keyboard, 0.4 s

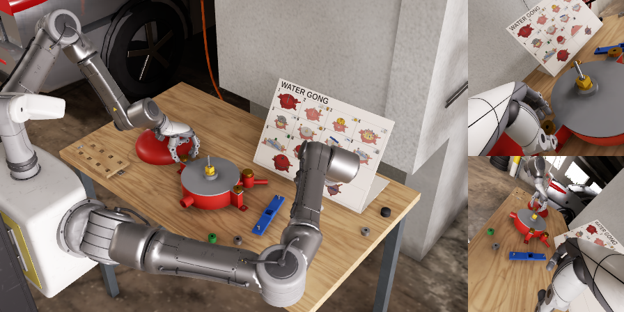R 164 1099 1179, -1 100 0, -43 -1 90, 24, tips 15 23 122, 17 78 124, 7 47 80, -11 44 72. L -204 1189 1512, 1 100 -1, -85 0 -53, 38, tips 14 -24 135, 26 -78 135, 7 -78 135, -11 -43 71. Base. Camera 1273, -2 62 78, 100 3 0

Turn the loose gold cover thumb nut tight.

R> w1 L> a1 f1 w1 q50
